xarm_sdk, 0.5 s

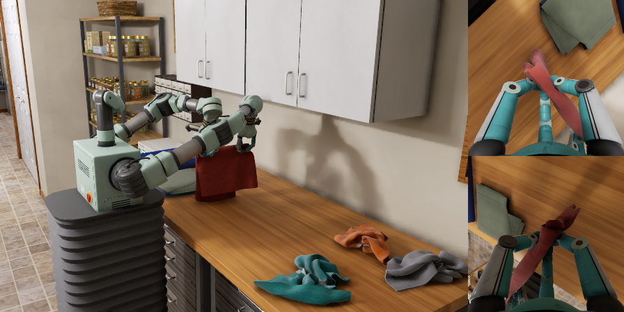R 645 3 238, 6 36 -93, -15 -92 -37, 4, tips 0 -13 145, 5 6 142, -6 7 142. L 466 28 236, 6 37 -93, 15 92 37, 3, tips 0 13 144, 4 -6 141, -6 -5 142. Base. Camera -453 -1593 765, 53 80 -28, 84 -55 1
right.set_servo_cartesian([645.2, 2.9, 237.6, -158.3, 0.1, -9.3])
right.set_gripper_position(22)
right.move_thumb(0.0, -13.0, 144.8)
right.move_index(4.7, 6.4, 142.0)
right.move_middle(-5.6, 6.6, 141.8)
left.set_servo_cartesian([466.0, 28.0, 236.1, 158.3, -0.2, 170.5])
left.set_gripper_position(18)
left.move_thumb(0.0, 12.9, 144.4)
left.move_index(4.2, -6.2, 141.3)
left.move_middle(-6.1, -5.4, 141.7)
base.move(0.0, 0.0, 0.0)

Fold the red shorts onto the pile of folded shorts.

right.set_servo_cartesian([662.0, -10.3, 287.4, -156.0, -0.1, -24.5])
right.set_gripper_position(38)
right.move_thumb(0.0, 6.5, 133.3)
right.move_index(-11.4, -6.6, 128.4)
right.move_middle(11.3, -6.8, 128.4)
left.set_servo_cartesian([497.1, 61.8, 286.4, 155.7, 0.3, 155.4])
left.set_gripper_position(33)
left.move_thumb(0.0, -6.2, 133.2)
left.move_index(-10.8, 6.2, 128.7)
left.move_middle(11.0, 6.6, 128.5)
base.move(0.0, 0.1, 0.0)
